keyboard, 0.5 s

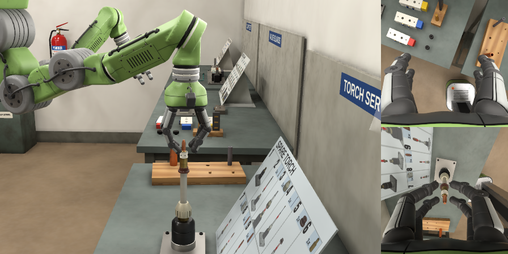R -10 305 965, 0 100 0, -98 -1 -17, 21, tips 18 -18 147, 18 18 147, -18 18 146, -18 -19 146. L -189 268 1747, 44 89 14, 30 0 -95, 126, tips 18 74 147, 18 -74 147, -18 -74 147, -18 74 147. Base. Camera 1363, 0 26 97, 100 -1 0

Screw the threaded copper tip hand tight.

R> d12 w10 q53
